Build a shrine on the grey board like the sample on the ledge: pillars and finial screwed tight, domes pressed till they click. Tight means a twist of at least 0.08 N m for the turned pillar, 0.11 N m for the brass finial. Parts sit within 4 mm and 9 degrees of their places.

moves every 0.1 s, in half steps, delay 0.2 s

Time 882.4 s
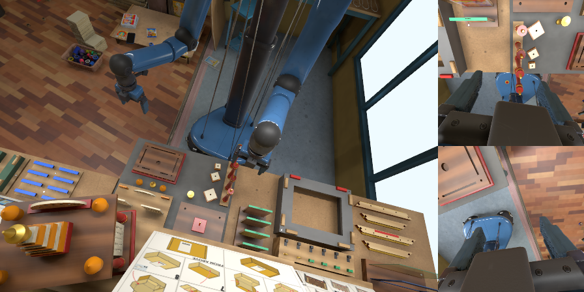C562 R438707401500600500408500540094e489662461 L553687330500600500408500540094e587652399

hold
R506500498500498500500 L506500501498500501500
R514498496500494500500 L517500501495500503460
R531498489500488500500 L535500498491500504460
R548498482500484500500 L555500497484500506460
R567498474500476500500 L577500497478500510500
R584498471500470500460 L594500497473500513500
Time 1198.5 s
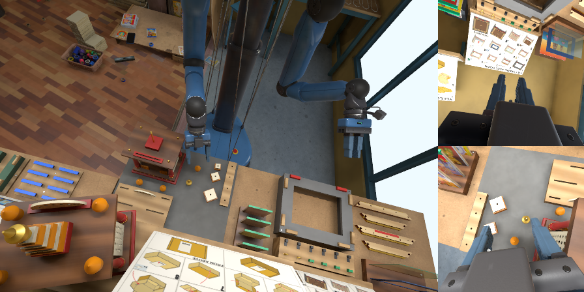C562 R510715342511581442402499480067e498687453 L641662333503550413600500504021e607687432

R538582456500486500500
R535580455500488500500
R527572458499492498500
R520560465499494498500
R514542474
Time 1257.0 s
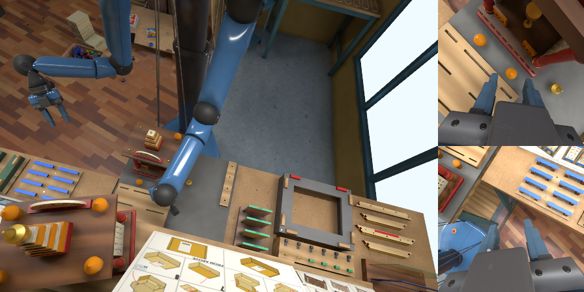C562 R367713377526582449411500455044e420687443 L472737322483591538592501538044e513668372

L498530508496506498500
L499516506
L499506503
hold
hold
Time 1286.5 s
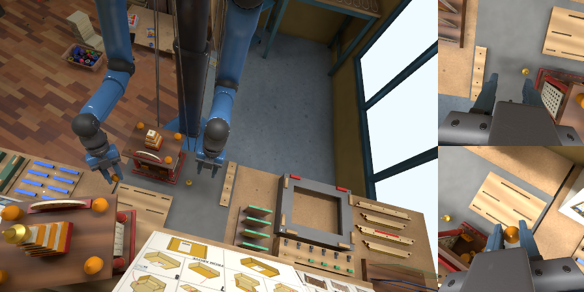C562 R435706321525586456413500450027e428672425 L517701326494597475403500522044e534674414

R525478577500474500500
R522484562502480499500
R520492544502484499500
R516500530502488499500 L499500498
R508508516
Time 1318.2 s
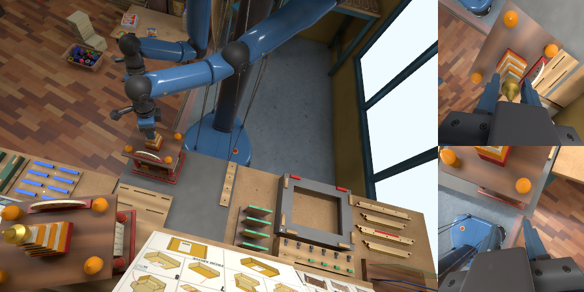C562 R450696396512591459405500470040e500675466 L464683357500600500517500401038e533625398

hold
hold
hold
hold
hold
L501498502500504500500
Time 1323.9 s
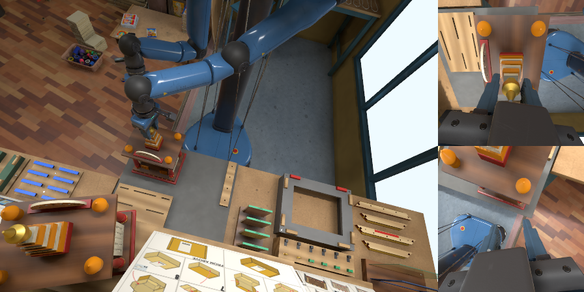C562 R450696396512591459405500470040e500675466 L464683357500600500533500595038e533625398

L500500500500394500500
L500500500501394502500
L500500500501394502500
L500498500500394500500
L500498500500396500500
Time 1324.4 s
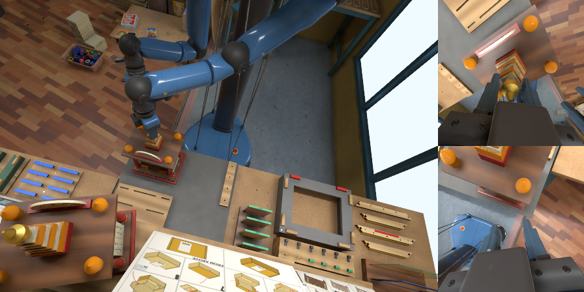C562 R450696396512591459405500470040e500675466 L464683357500600500445500584038e533625398

L501500502500408500500
L501500502500422500500
L500498500500444500500
L500498500500464500500
L500500500501480502500
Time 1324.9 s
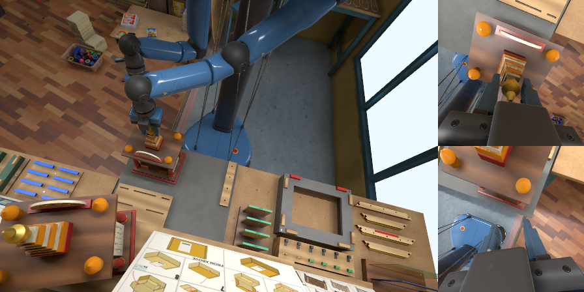C562 R450696396512591459405500470040e500675466 L464683358500600500400500503038e533625399

hold
hold
L500498500500500500462
hold
hold
hold
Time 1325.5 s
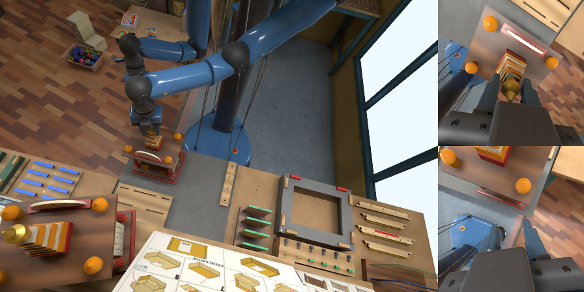C562 R450696396512591459405500470040e500675466 L464683357499600500401499490038e533625398

hold
hold
L501500502500504500500
L501500502500536500500
L500500500500576500500
L500500500499596498500
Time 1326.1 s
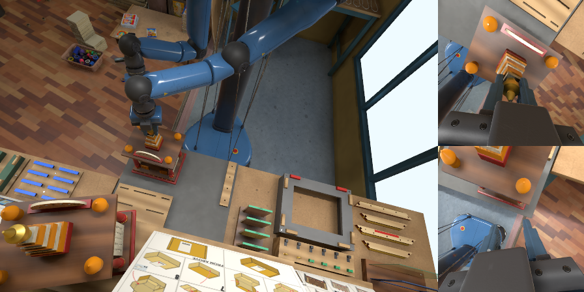C562 R450696396512591459405500470040e500675466 L464683357499600500400499491027e533625398

L501500502499600498500
L501500502500600500500
L500500500500600500500
L500500500500602500500
L501500502498602501500
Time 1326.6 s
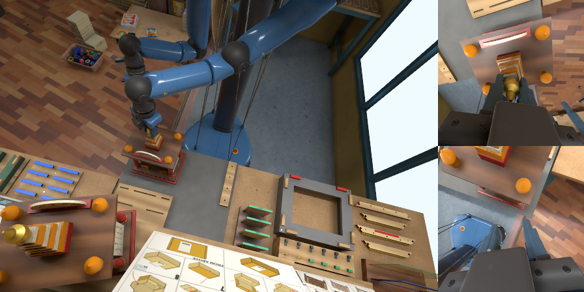C562 R450696396512591459405500470040e500675466 L464683357500600500428500569027e533625398

L500500500498602501500
L500500500499600498500
L500500500499600498500
L500500500498602501500
L500500500498602501500
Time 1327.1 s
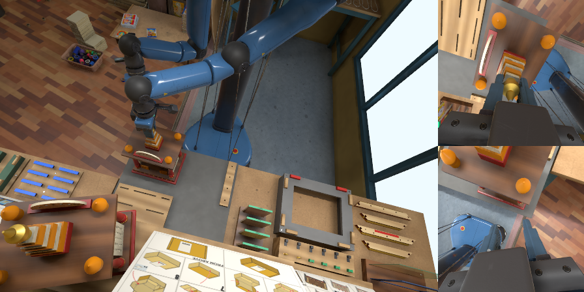C562 R450696396512591459405500470040e500675466 L464683357500600500516500599027e533625398

L500500500498600501500
L500500500498580501500
L500500500498556501500
L500500500498544501500
L500500500498542501500
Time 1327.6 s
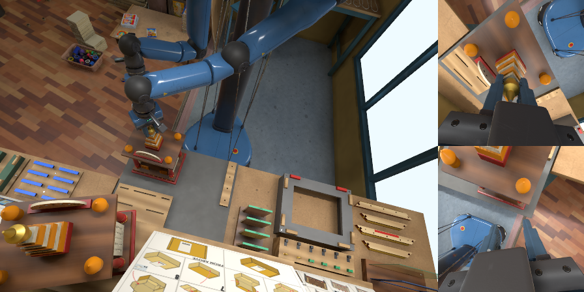C562 R450696396512591459405500470040e500675466 L464683358500600500587500549027e533625398

L500500500500542500500
L500500500500542500500
L500500500500542500500
L500500500500542500500
L500500500500542500500
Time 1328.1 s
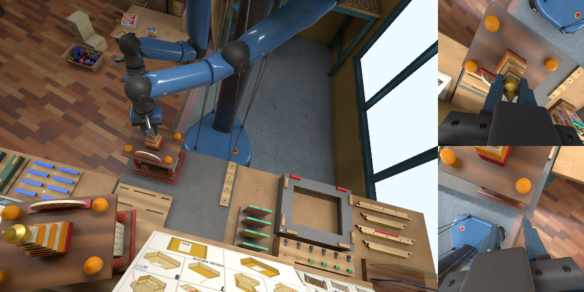C562 R450696396512591459405500470040e500675466 L464683357500600500599500510027e533625398

L500500500500540500500
L500500500500528500500
hold
hold
L500500500500502500513
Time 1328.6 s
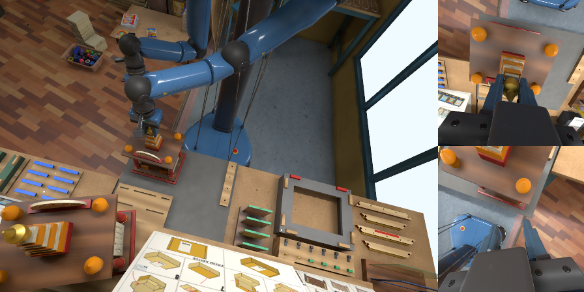C562 R450696396512591459405500470040e500675466 L464683357500600500597500478027e533624398

hold
hold
hold
hold
hold
hold
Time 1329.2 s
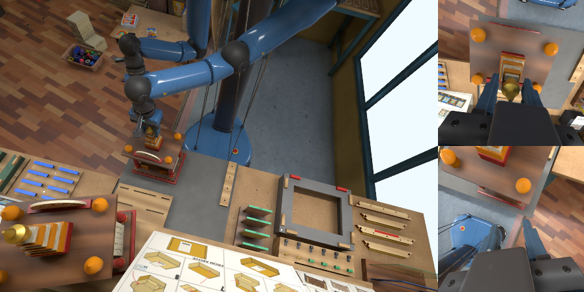C562 R450696396512591459405500470040e500675466 L464684357500600500597500475040e533624398

L501490502
L501478502
L501460502
L500446500
L502448499498500501500
L502456496
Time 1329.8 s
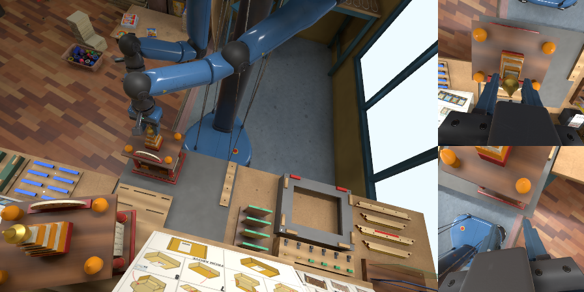C562 R450696396512591459405500470040e500675466 L464679358500600500597500475040e533625398

L507458486497500507500
L513450472493500512520
L521446459491500516500
L525438447489500519500
L524446450489500519500
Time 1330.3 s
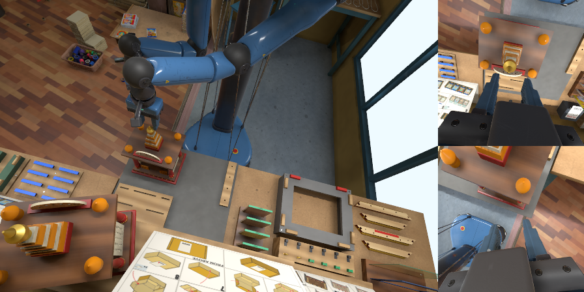C562 R450696396512591459405500470040e500675466 L465665354495600497597504475040e534626397

L520456458489500517500
L513472472493500512500
L506480484496500508500
L503490493
hold
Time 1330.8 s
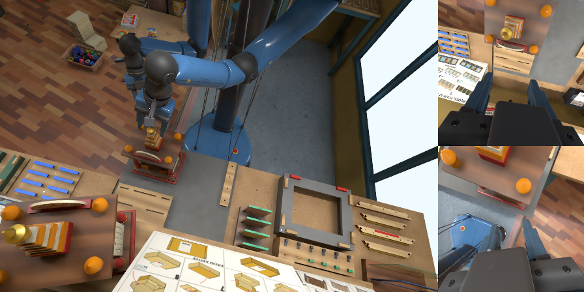C562 R451696396512591459405500470040e500675466 L471652342479597488595518474060e540631393

hold
R494502506
R487506513500500500519
R476510526
R464514536
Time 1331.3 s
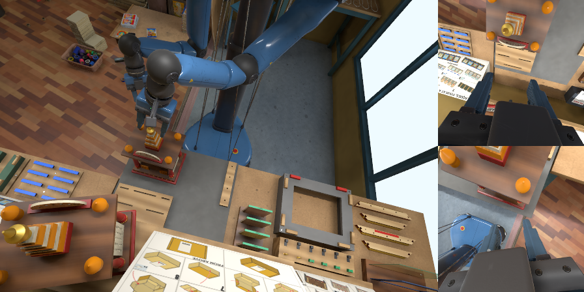C562 R450696397512591459405500470040e500675466 L471651342477596487595519474060e541631393

R453520546
R450522551
R457520543
R466516535
R477510523
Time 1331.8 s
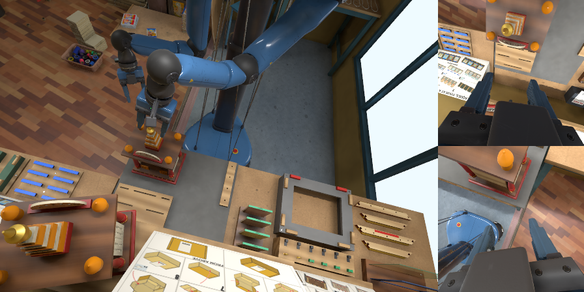C562 R440700407513590459405500470059e499675464 L471651342477596487595519474060e541631393

R487506513
R494502506
hold
hold
hold
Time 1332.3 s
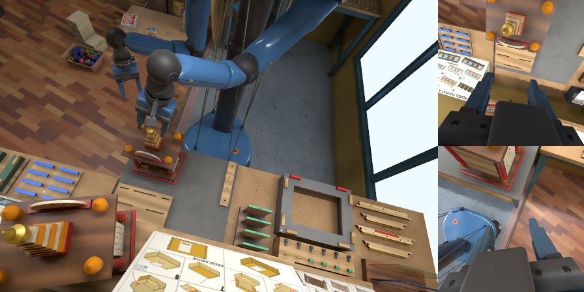C562 R434703413513590459405500470059e497675464 L471651342477596487595519474060e541631393

hold
hold
hold
hold
hold
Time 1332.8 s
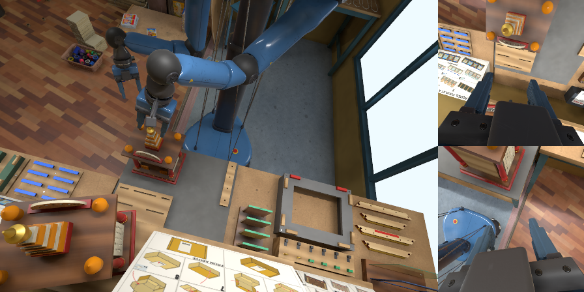C562 R434703413512591459405500470059e497675464 L471651342477596487595519474060e541631393

hold
hold
hold
hold
hold
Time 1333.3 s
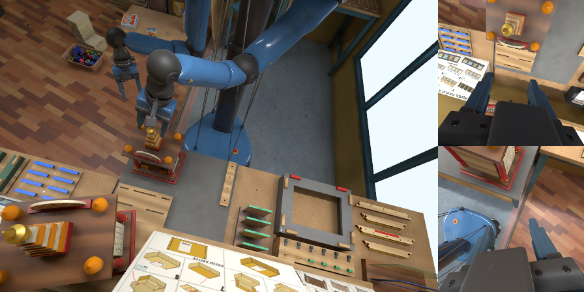C562 R434703413512591459405500470059e497675464 L471651342477596487595519474060e541631393

done
